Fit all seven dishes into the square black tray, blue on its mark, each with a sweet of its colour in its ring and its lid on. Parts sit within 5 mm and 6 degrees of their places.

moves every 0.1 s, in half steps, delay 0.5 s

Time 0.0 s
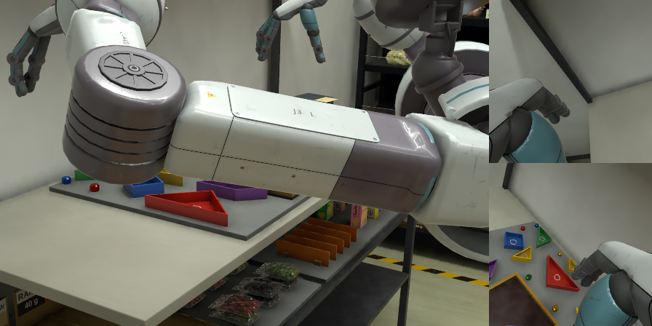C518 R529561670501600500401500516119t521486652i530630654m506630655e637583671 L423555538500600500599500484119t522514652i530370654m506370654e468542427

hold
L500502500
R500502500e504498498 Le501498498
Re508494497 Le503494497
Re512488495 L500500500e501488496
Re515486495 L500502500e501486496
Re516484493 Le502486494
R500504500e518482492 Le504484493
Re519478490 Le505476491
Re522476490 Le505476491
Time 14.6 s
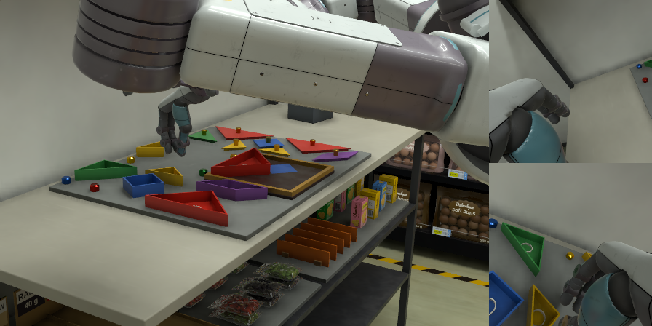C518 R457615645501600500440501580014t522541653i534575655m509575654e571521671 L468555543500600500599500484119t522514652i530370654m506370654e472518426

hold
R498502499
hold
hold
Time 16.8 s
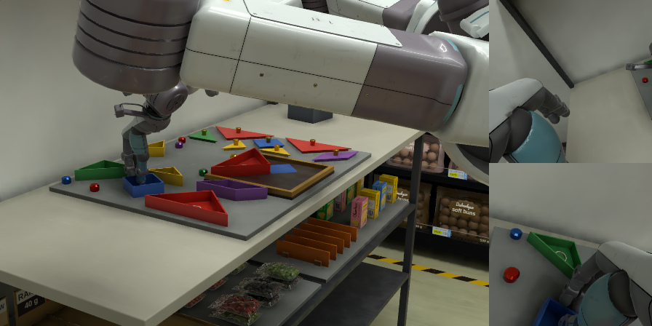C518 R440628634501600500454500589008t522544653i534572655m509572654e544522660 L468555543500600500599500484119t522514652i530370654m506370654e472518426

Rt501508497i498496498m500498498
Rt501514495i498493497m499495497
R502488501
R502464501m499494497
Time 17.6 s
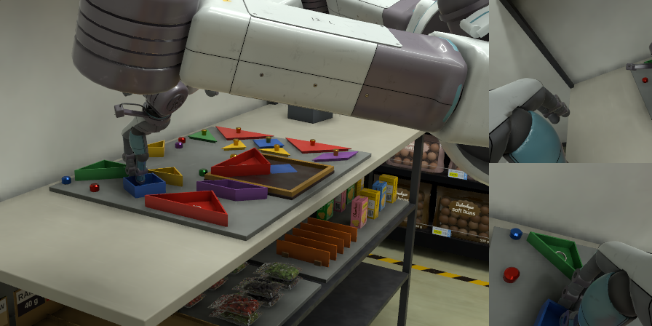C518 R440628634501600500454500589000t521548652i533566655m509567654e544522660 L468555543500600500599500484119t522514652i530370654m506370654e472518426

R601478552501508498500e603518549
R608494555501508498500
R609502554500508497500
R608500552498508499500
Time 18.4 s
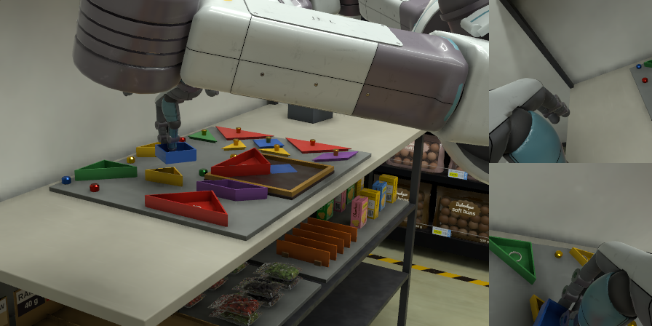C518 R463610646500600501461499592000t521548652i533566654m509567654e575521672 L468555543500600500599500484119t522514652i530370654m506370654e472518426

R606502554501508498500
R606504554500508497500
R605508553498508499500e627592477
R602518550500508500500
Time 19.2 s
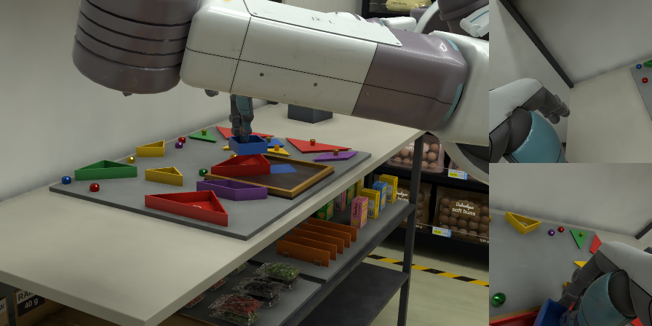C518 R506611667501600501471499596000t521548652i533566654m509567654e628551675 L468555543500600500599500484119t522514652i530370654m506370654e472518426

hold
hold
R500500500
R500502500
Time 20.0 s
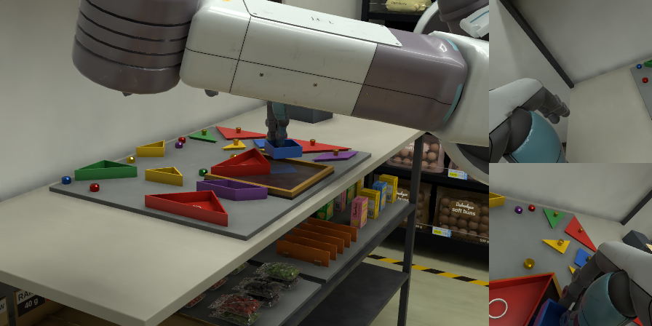C518 R524616675501600501475499597000t521548652i533566654m509567654e645563669 L468555543500600500599500484119t522514652i530370654m506370654e472518426

R498520499
R500518500
R500518500
R498514499
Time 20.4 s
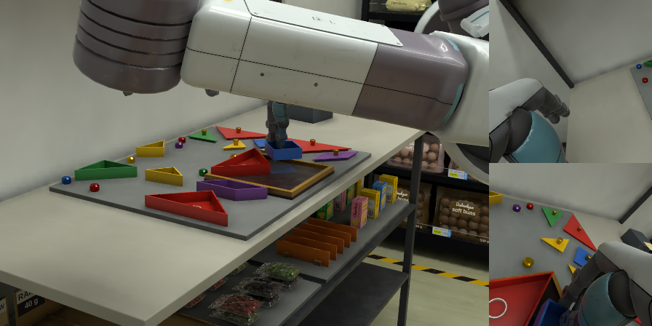C518 R524618675502600502478499598000t521548652i533566654m509567654e644562669 L468555543500600500599500484119t522514652i530370654m506370654e472518426

R497514500
R497514503
R499512504
R499508502
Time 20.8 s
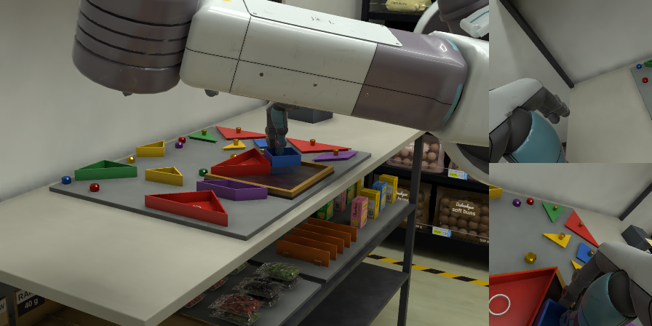C518 R524622675502600502478498598000t521548652i533566654m509567654e643562670 L468555543500600500599500484119t522514652i530370654m506370654e472518426

R499504502
hold
hold
hold
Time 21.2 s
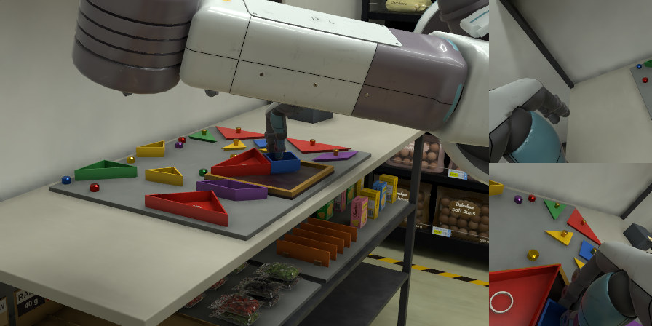C518 R524625675502600502478499598000t521548652i533566654m509567654e642562670 L468555543500600500599500484119t522514652i530370654m506370654e472518426

Rt501506498i499497499m499497499
Rt501500500i500499500m500499500
Rt500499500i500501500m500501500
hold
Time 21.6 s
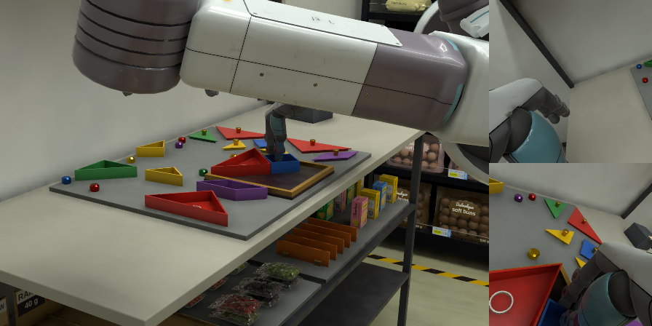C518 R524626676502600502478498598000t521548652i533566654m509567654e642562670 L468555543500600500599500484119t522514652i530370654m506370654e472518426

Rt500500499i500501500m500501500
Rt500499500i500502500m500502500
Rt500495500i500505500m500505500
Rt500494501i500507500m500506500
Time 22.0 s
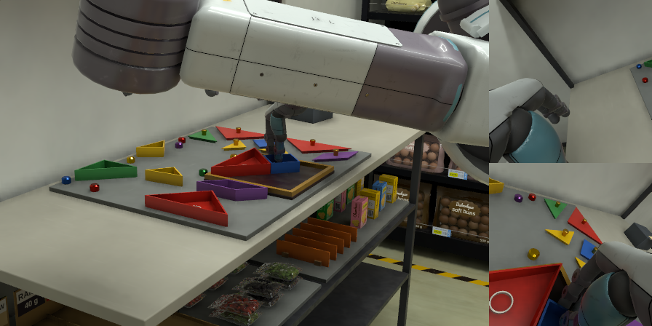C518 R524626676502600502478498598001t522546653i534566655m509567654e642562670 L468555543500600500599500484119t522514652i530370654m506370654e472518426

Rt500496500i500506500m500505500
Rt500499500
R497490500t500501500
R494470500500498500500e499494502
R479450506500494500500e489486507
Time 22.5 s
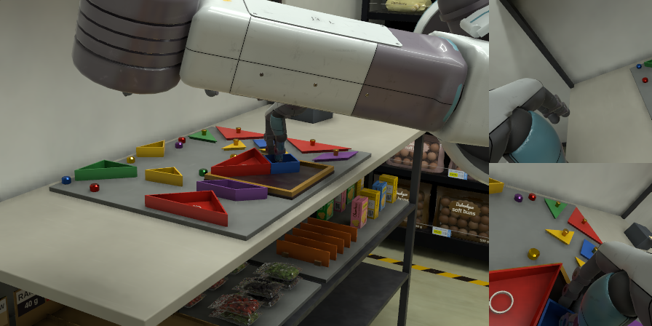C518 R524626676502600502478499598010t521541653i533572655m509572654e642562670 L468555543500600500599500484119t522514652i530370654m506370654e472518426

R457442513500488500500
R429452521500482500500
R407472529500478500500
R395490534500478500500
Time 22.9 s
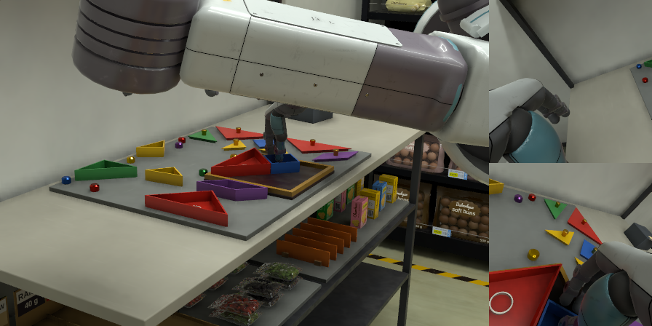C518 R523623676501600502478499598014t521541653i534575655m509575654e642561670 L468555543500600500599500484119t522514652i530370654m506370654e472518426

R392500534500478500500
R393500533499478502500
R393500533500478503500
R395498534500478503500
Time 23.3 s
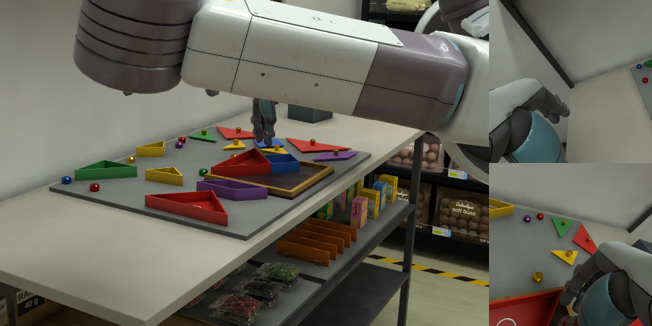C518 R511614680501600502467499594013t521541653i534575655m509575654e633555674 L468555543500600500599500484119t522514652i530370654m506370654e472518426

R394500535500478503500
R392500534499478502500e409450499
R392500534500478503500
R393504533500478503500
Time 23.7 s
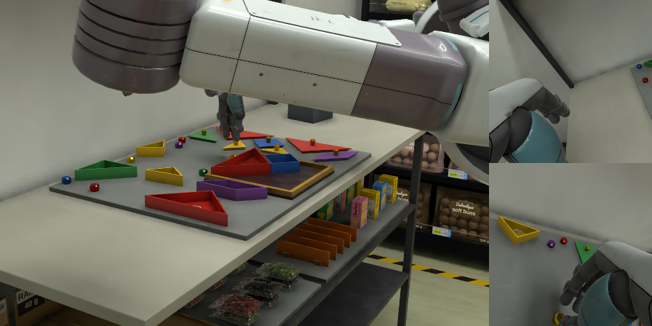C518 R489614687502600501453500589013t521541653i534575655m509575654e615542677 L468555543500600500599500484119t522514652i530370654m506370654e472518426

R395508534500478503500
R398516534502478501500
R405526532502478501500
R418532528500482503500
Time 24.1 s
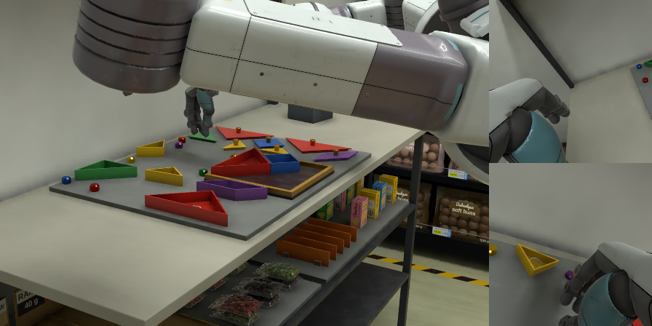C518 R468614693502600501440501580013t521541653i534575655m509575654e596531677 L468555543500600500599500484119t522514652i530370654m506370654e472518426

R436532522500486503500
R461524514500490503500
R484512507
Re499508502
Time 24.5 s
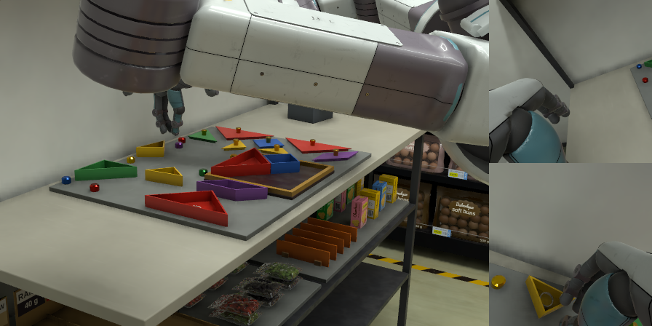C518 R447616700502600501429501570013t521541653i534575655m509575654e576525673 L468555543500600500599500484119t522514652i530370654m506370654e472518426

R502500501
hold
hold
hold
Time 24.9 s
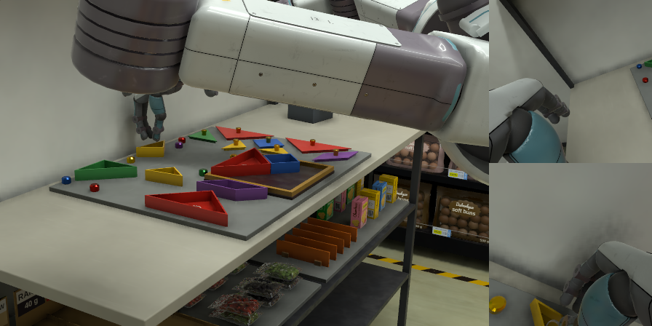C518 R438621703501600500424500565013t521541653i534575655m509575654e565525670 L468555543500600500599500484119t522514652i530370654m506370654e472518426

R498508499
R498516499498502499500
R500524500
R500526500
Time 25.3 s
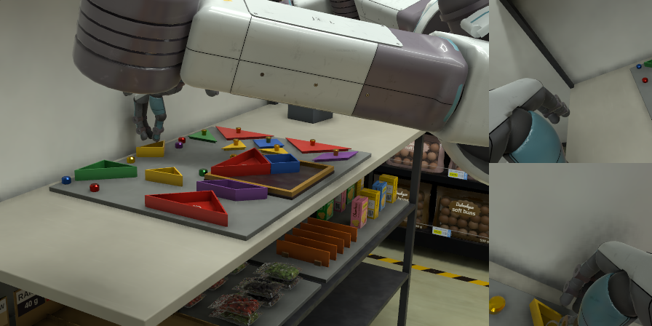C518 R438621703500600501424500565013t521541653i534575655m509575654e566526670 L468555543500600500599500484119t522514652i530370654m506370654e472518426

R502524501
R500518500
R500510500
hold
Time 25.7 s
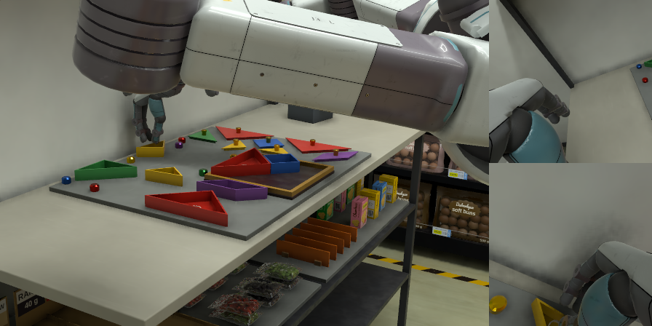C518 R438624703501600500424501565013t521541653i534575655m509575654e564527670 L468555543500600500599500484119t522514652i530370654m506370654e472518426

R500502500
hold
hold
Rt500503500i500497500m500497500
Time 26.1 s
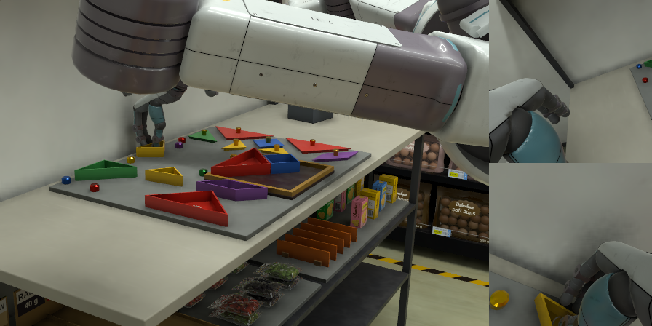C518 R438628703501600500424501565013t521541653i534575655m509575654e563528670 L468555543500600500599500484119t522514652i530370654m506370654e472518426

Rt500504500i500495500m500496500
Rt500504500i500495500m500495500
Rt500504500i500495500m500495500
Rt500503500i500495500m500495500
Rt500503500i500495500m500495500
Rt500501500i500499500m500499500
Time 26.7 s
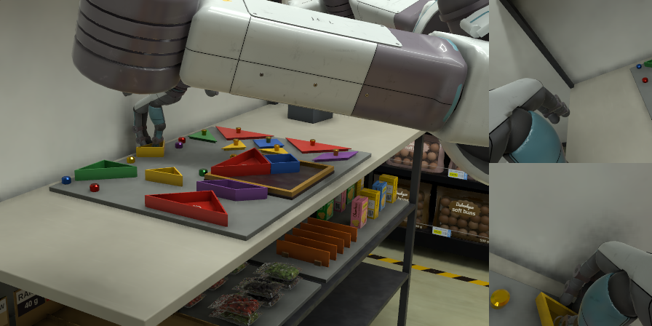C518 R438628703501600500424501565010t521543653i534573655m509573654e563528670 L468555543500600500599500484119t522514652i530370654m506370654e472518426

Rt501506498i499497498m500498498
Rt501511496i499495497m499497497
Rt501512495m499495497
R500488500t501511496i499494498
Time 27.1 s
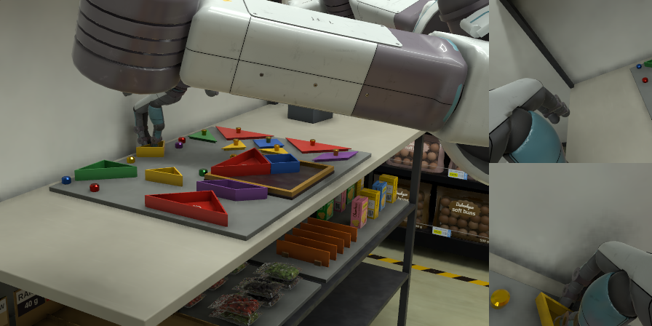C518 R438628703501600500424501565001t521546653i534568655m509568655e563528670 L468555543500600500599500484119t522514652i530370654m506370654e472518426

R501466498
R507444498502506501500
R518428497502516501500m500494498
R538432493500526500500
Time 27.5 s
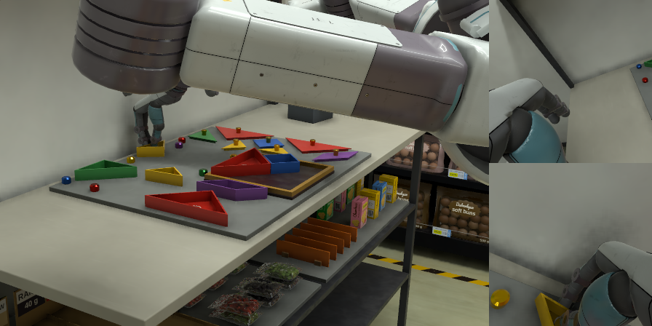C518 R438628703501600500424501565000t522548653i534567654m509568654e563528670 L468555543500600500599500484119t522514652i530370654m506370654e472518426

R557444488500534500500e555488516
R573466486501538498500e559498517
R581482485501540498500e559508517
R585496483501540498500e556508514
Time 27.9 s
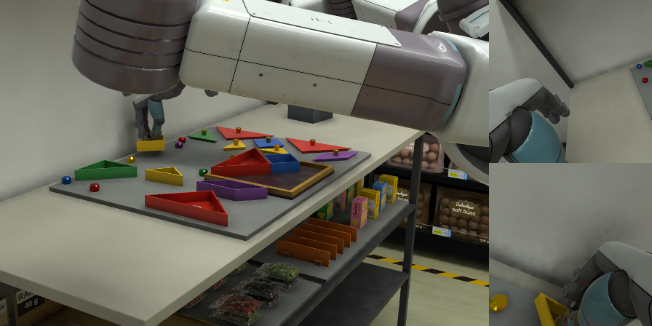C518 R439621703500600501426500567000t521548652i534566654m509567654e567524671 L468555543500600500599500484119t522514652i530370654m506370654e472518426

R585500483500540500500e555512513
R584500482498538499500e549512510
R587502482500538497500e545518509
R587502482500538497500e543520508
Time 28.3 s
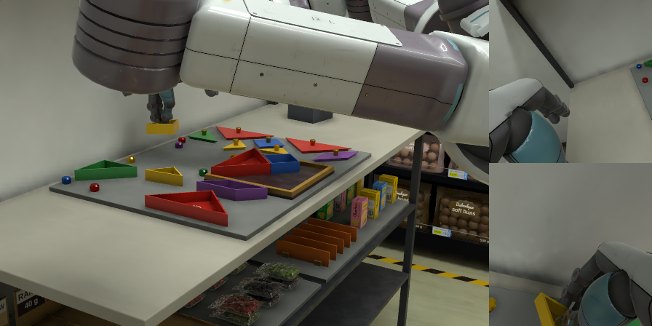C518 R451610700500600501444499583000t522548652i534566654m510567654e579523674 L468555543500600500599500484119t522514652i530370654m506370654e472518426

R585502483501540498500e542520507
R585504483500540497500e540522505
R585502483500540497500
R585502483500540497500
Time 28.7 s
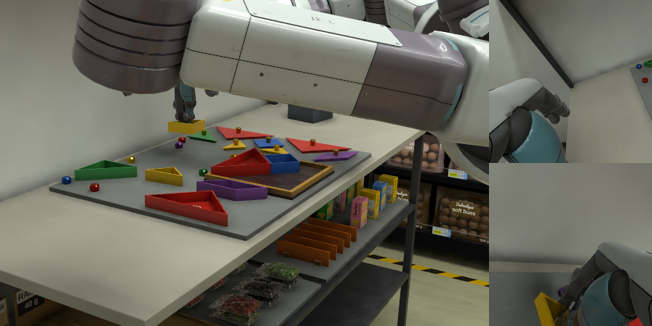C518 R465610697499600501465498594000t522548652i534566654m510567654e588526676 L468555543500600500599500484119t522514652i530370654m506370654e472518426

R585500483500538497500
R587502482501538496500
R587506482501540496500
R584512482500540497500
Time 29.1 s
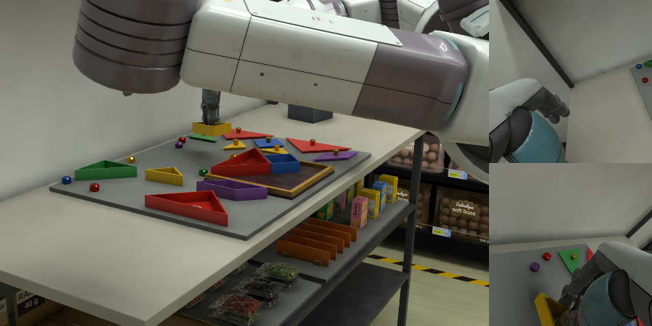C518 R484610693500600502494498600000t522548652i534566654m510567654e600531677 L468555543500600500599500484119t522514652i530370654m506370654e472518426

R581520485500540497500
R575526486500536497500
R563526488500532497500
R543520492500522497500
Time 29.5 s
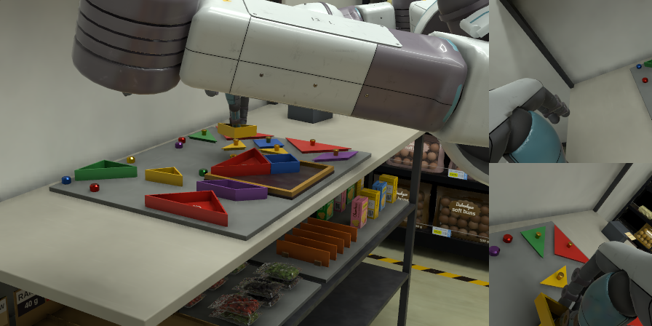C518 R502610690501600503521497598000t522548652i534566654m510567654e609537678 L468555543500600500599500484119t522514652i530370654m506370654e472518426

R521512497
R507504498
hold
hold
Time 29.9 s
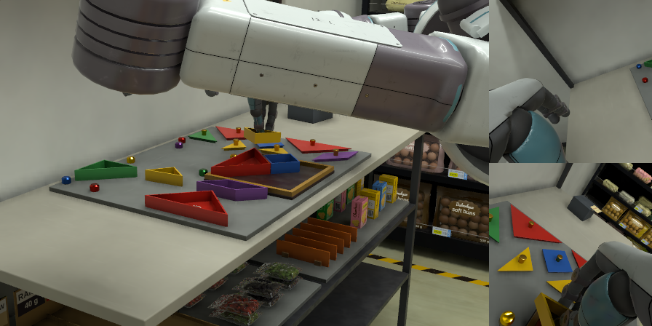C518 R517614686501600503545497589000t522548652i534566654m510567654e616543677 L468555543500600500599500484119t522514652i530370654m506370654e472518426

R497508500501502496500
R498518499504504493500
R498522499
R498524499
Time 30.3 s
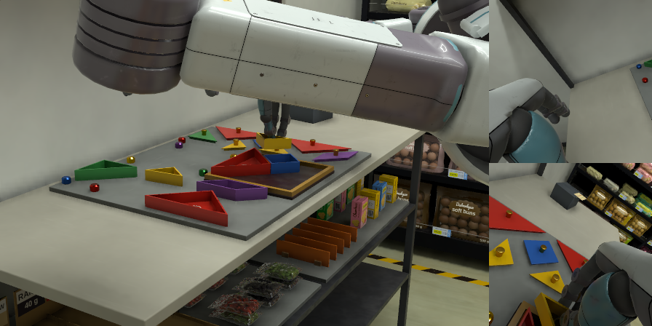C518 R521616685503600503551496586000t522548652i534566654m510567654e617544677 L468555543500600500599500484119t522514652i530370654m506370654e472518426

R498520499
R498518496
R500516494
R498516496
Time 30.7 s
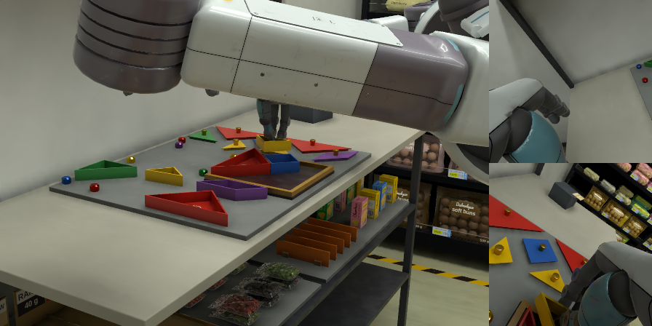C518 R521619685506600504553493585000t522548652i534566654m510567654e613541678 L468555543500600500599500484119t522514652i530370654m506370654e472518426

R498514499
R500512500
R500508500
R500506500
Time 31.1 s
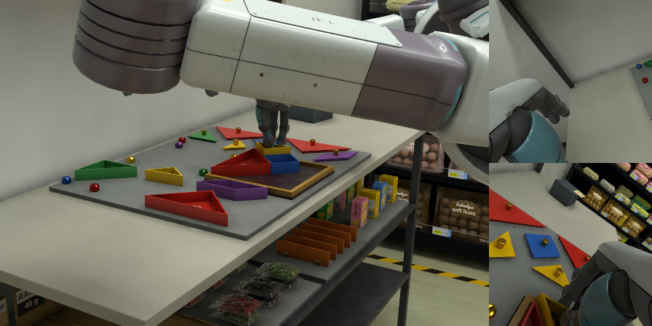C518 R521622685506600504553493585000t522548652i534566654m510567654e612540678 L468555543500600500599500484119t522514652i530370654m506370654e472518426

Rt502511497m499494497
hold
hold
Rt501506498i499497499m499497498
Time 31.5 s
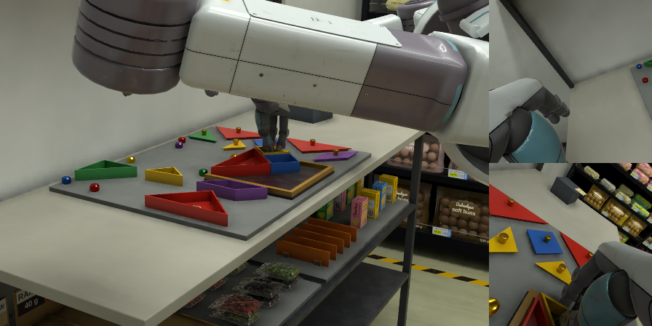C518 R521625685506600504553493585000t522548652i534566654m510567654e611540678 L468555543500600500599500484119t522514652i530370654m506370654e472518426

Rt500500499i500499500m501500500
Rt500499500i500501500m500501500
hold
Rt500499500i500502500m500501500
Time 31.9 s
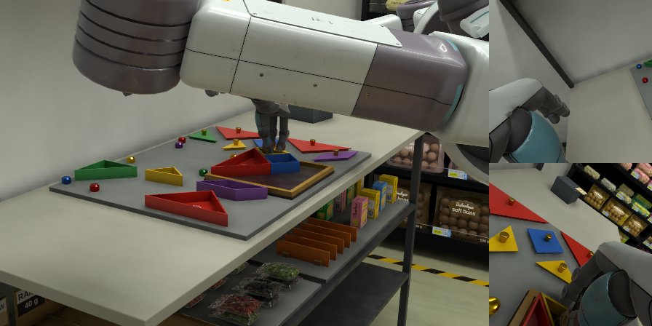C518 R521625685506600504553493585000t522548653i534566654m509567654e610540678 L468555543500600500599500484119t522514652i530370654m506370654e472518426

Rm500501500
Rt500495500i500506500m500505500
Rt500495500i500509500m500506500
Ri500506500m500505500
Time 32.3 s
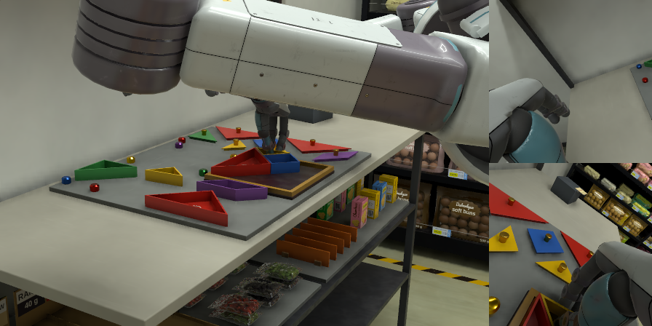C518 R521625685506600504553493585001t522546653i534567654m509568654e611540678 L468555543500600500599500484119t522514652i530370654m506370654e472518426

Rt500499500
R498490499
R496470499502498501500
R482452490502490501500
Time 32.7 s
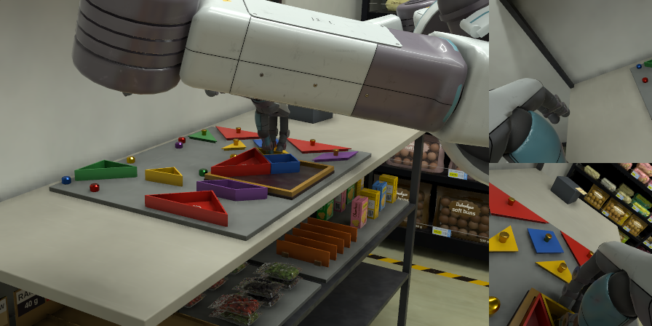C518 R521625685506600504553493585010t521542653i534573654m509573654e611540678 L468555543500600500599500484119t522514652i530370654m506370654e472518426

R461444478499480502500
R436454464497470500500
R417474455497466500500e439458501
R407492449499464502500e425456496
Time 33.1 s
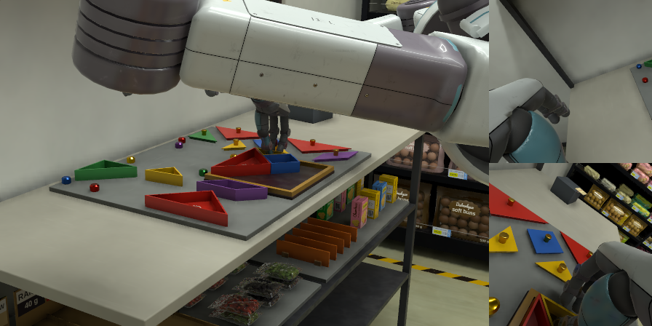C518 R520623684506600505552493585014t521541653i534575654m509575654e611540678 L468555543500600500599500484119t522514652i530370654m506370654e472518426

R405500448499464502500e420458492
R405498448497464503500
R405500448496464502500
R405498448496464502500
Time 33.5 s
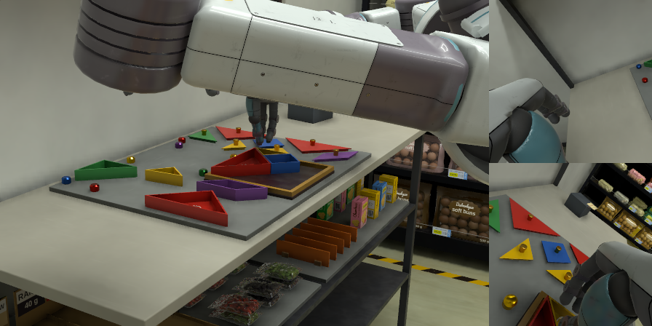C518 R509614678504600504536494593014t521541653i534575654m509575654e605534678 L468555543500600500599500484119t522514652i530370654m506370654e472518426

R404498449497464503500
R404502449497464503500
R404506449496464502500e433482480
R408514451496464502500
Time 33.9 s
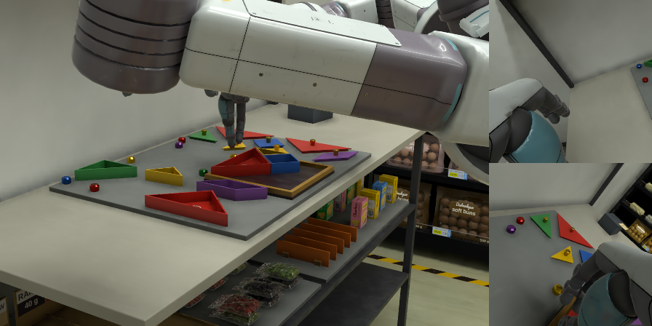C518 R490614668503600504512496599014t521541653i534575654m509575654e588525676 L468555543500600500599500484119t522514652i530370654m506370654e472518426

R416524454496466502500
R427530462497472503500
R442530472497478503500
R465524483497484503500
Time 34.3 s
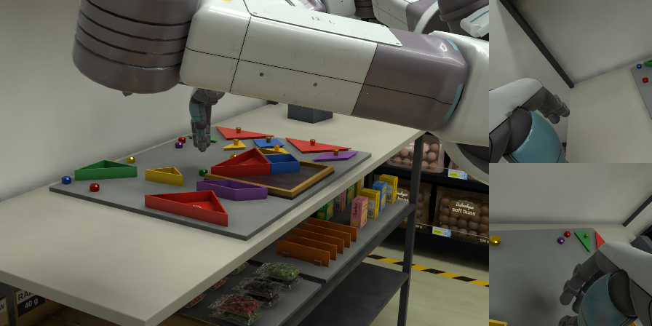C518 R470615658502600502487498599014t521541653i534575654m509575654e572519671 L468555543500600500599500484119t522514652i530370654m506370654e472518426

R485512493
R497502500
hold
hold
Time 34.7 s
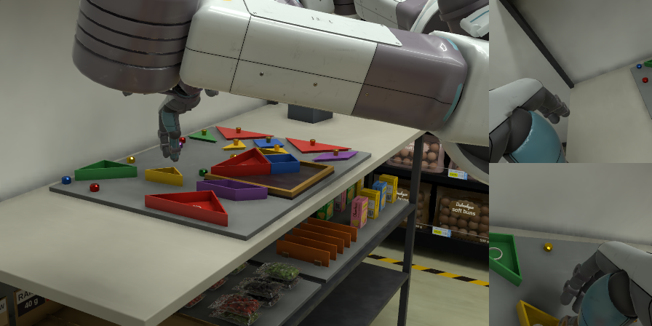C518 R455620650502600501468500595014t521541653i534575654m509575654e560518667 L468555543500600500599500484119t522514652i530370654m506370654e472518426

R502508501
R502516501
R502524501
R500526500
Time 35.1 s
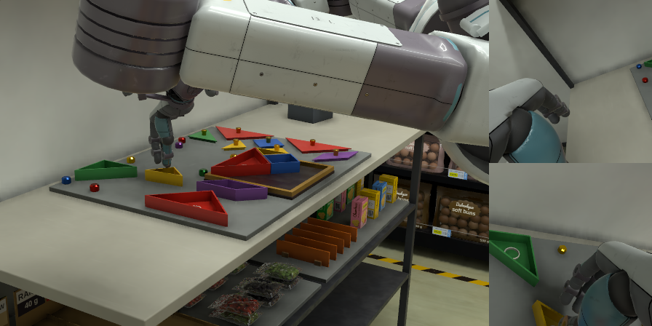C518 R453621649501600500464500593014t521541653i534575654m509575654e559518666 L468555543500600500599500484119t522514652i530370654m506370654e472518426

R500524500
R500520500
hold
R498504499
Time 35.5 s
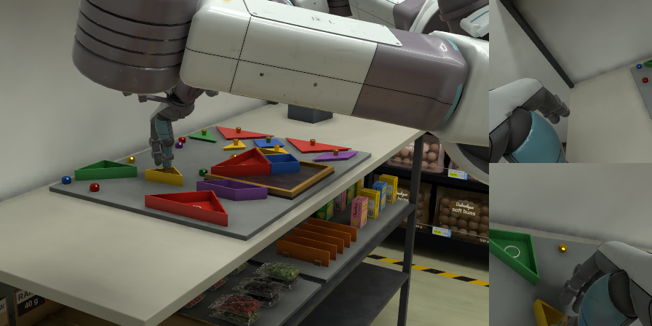C518 R453624649501600500464500593014t521541653i534575654m509575654e558519666 L468555543500600500599500484119t522514652i530370654m506370654e472518426

hold
R500500500
hold
Rt500502500i500497500m500497500
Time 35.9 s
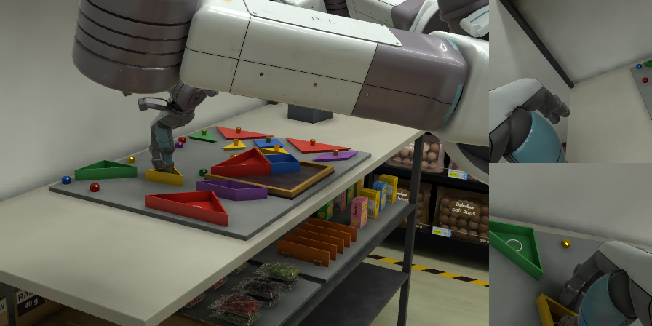C518 R454628649501600500464500593014t521541653i534575654m509575654e557520666 L468555543500600500599500484119t522514652i530370654m506370654e472518426

Rt500504500i500496500m500495500
Ri500495500
Rt500503500i500495500m500495500
Rt500503500i500495500m500495500
Ri500495500m500495500
Rt500503500i499496500
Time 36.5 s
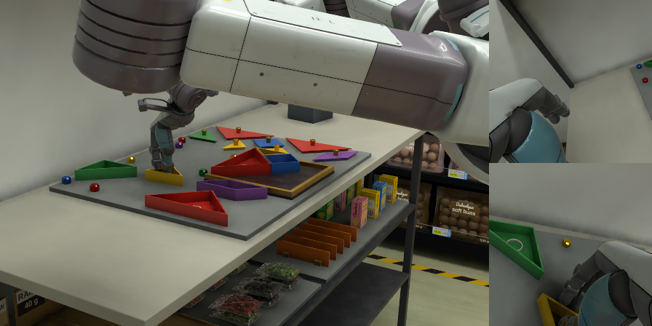C518 R453628649501600500464500593013t521541653i534575654m509574654e557520666 L468555543500600500599500484119t522514652i530370654m506370654e472518426

Rt500502499i499499499m499499499
Rt501507498i499498499m499497498
Rt501512496i499496498m499495497
R500488500i499495498
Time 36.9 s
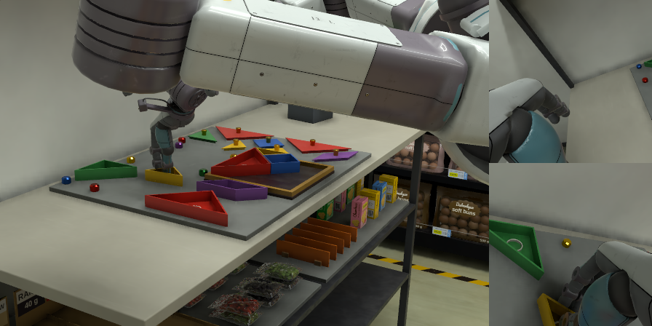C518 R453628649501600500464500593001t522545653i534568655m510567655e557520666 L468555543500600500599500484119t522514652i530370654m506370654e472518426

R501468498i499494498m499494498
R506446500502494501500
R516436500502484501500e548490517
R528438501500472500500t501511497e576496528
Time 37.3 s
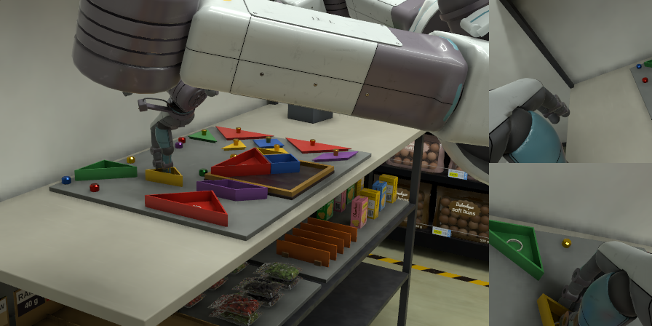C518 R453628649501600500464500593000t522546653i534567655m509566654e557520666 L468555543500600500599500484119t522514652i530370654m506370654e472518426

R544448501500466500500e591510533
R557464501500462500500
R562476501500460500500
R568492500500460500500
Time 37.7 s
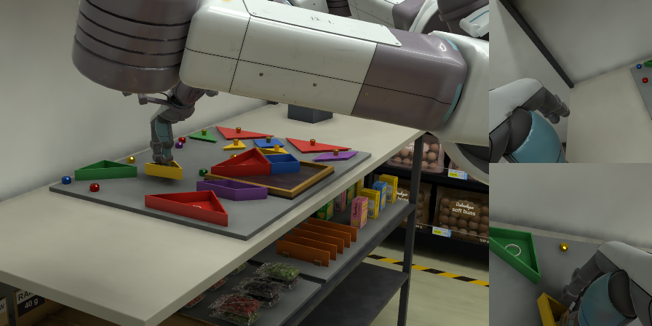C518 R454621649500600501462499592000t521547653i534566654m508565655e562518668 L468555543500600500599500484119t522514652i530370654m506370654e472518426

R568498500500460500500
R568500500499462502500
R568500500499462502500
R568500500499462502500
